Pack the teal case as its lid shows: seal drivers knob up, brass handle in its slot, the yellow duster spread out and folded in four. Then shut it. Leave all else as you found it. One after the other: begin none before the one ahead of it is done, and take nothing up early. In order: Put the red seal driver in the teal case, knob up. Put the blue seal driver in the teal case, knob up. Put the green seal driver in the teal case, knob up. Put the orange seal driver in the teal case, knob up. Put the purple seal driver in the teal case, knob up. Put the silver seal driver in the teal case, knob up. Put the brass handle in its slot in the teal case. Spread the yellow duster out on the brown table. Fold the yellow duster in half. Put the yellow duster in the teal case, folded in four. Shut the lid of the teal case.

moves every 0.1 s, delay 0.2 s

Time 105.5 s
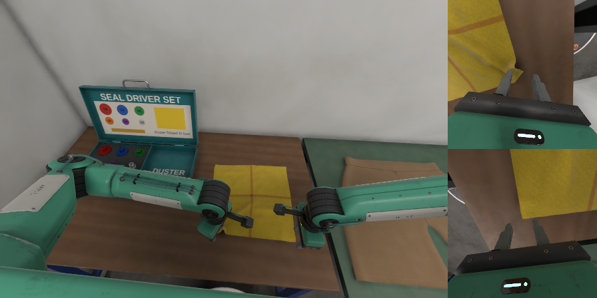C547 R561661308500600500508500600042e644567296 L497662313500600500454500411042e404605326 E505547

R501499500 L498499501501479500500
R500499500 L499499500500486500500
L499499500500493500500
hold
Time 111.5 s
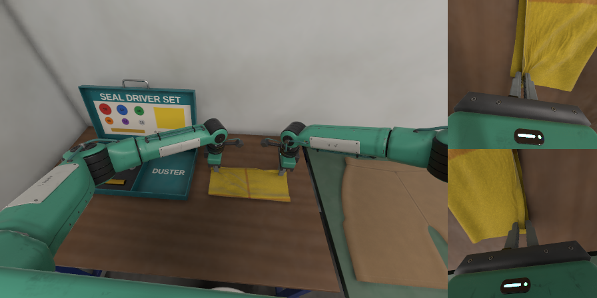C547 R561668376499600500510500600015e620572317 L495668380500600499490499400007e415600332 E505547

R499499501 L500500500
R500502506 L500503506
R501506513 L501506513
R502504519 L502505520
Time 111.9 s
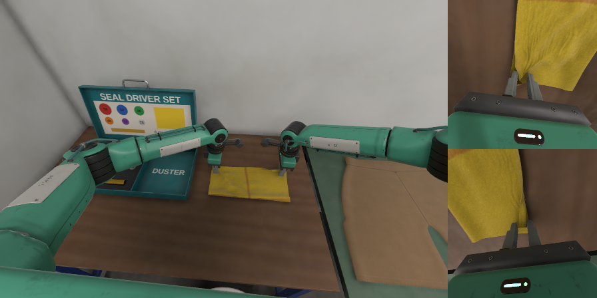C547 R561668377500600500510500600020e620572317 L495668380499600499490499400020e415600332 E505547

R502499522 L502499522
R501487517 L502487517
R500476510 L501476511
R501473505 L500473505
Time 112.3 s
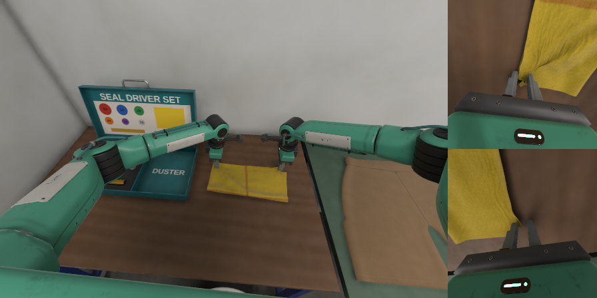C547 R562669385500600499510501600020e615574319 L496669389499600498491498400020e421599334 E505547

R500478501 L499478501
R499488500 L500488500
L500496500
R500499499
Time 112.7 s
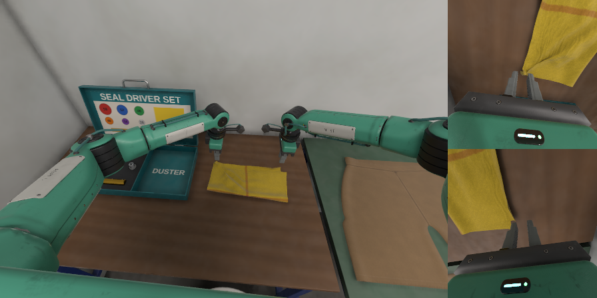C547 R563660388500600500510500600020e616569320 L496660391499600499490499400020e421595336 E505547

hold
hold
hold
R500499499
